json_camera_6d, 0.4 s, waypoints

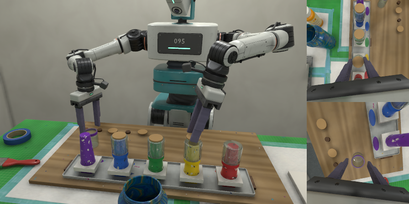R -262 106 972, 0 93 37, -48 32 -81, 75. L 125 99 733, -26 90 35, -3 -37 93, 44. Base. Camera 562, 0 -93 -37
{"right": {"position": [-0.262, 0.106, 0.972], "rotation": [0.877, 0.180, -0.446, -0.481, 0.324, -0.814], "gripper": 0.075}, "left": {"position": [0.125, 0.099, 0.733], "rotation": [-0.965, -0.233, -0.120, -0.025, -0.372, 0.928], "gripper": 0.044}, "base": [0.000, 0.000, 0.000]}

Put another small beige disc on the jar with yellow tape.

{"right": {"position": [-0.262, 0.149, 0.988], "rotation": [0.876, 0.174, -0.451, -0.483, 0.322, -0.814], "gripper": 0.075}, "left": {"position": [0.125, 0.110, 0.738], "rotation": [-0.966, -0.235, -0.111, -0.017, -0.369, 0.929], "gripper": 0.042}, "base": [0.000, 0.000, 0.000]}
